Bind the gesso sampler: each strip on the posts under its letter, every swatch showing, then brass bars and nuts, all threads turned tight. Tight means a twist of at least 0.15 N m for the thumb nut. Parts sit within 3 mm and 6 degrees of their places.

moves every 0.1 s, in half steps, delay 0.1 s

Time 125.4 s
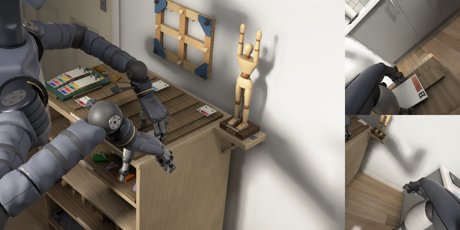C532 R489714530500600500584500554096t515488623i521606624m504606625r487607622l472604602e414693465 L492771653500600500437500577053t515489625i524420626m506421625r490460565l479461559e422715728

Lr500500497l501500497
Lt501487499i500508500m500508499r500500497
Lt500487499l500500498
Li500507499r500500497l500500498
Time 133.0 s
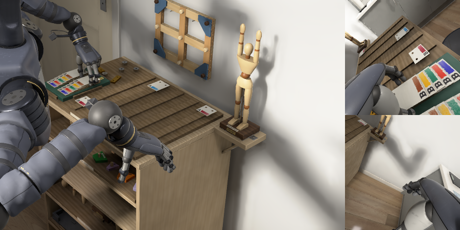C532 R489714530500600500584500554096t515488623i521606624m504606625r487607622l472604602e413693465 L428763739500600500433500575060t514492624i524417625m507417626r490458557l478459551e353676730

L527446500r500501504
L556446500t501499500r500501507
L585466500l500499503
L603490503r500501503l500500504
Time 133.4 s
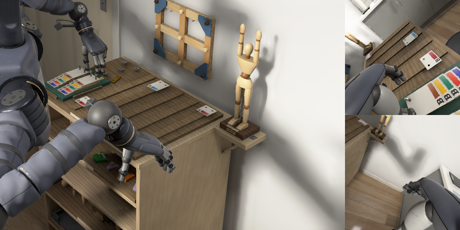C532 R489714529500600500584500554096t515488623i521606624m504606625r487607622l472604602e414693465 L439753739500600500433500575059t515491624i524416625m507416626r490459564l479461556e357677732

L609504503r500500502l500500503
L607508502
L606508500
L606506500
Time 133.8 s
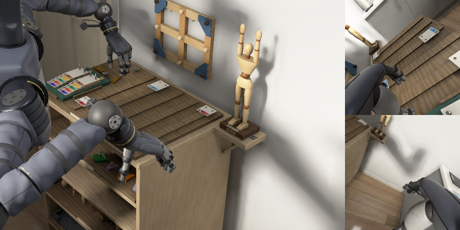C532 R489714530500600500584500554096t515488623i521606624m504606625r487607622l472604602e413693465 L462754740499600500433500575059t515490624i524416625m507416626r490459566l478461559e376688739

L609508501502498499500
L607510502
L602520501
L594530501e594528487
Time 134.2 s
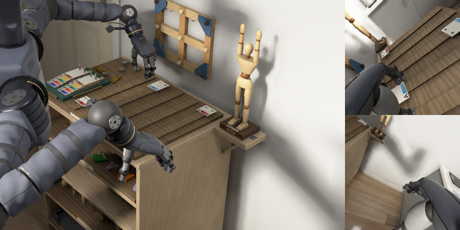C532 R489714530500600500584500554096t515488623i521606624m504606625r487607622l472604602e413693465 L486757740499600500433500574059t515490624i524416625m507416626r490459566l478461559e398698739

L565540502e569522486
L534542502
L511530501499498498500
hold
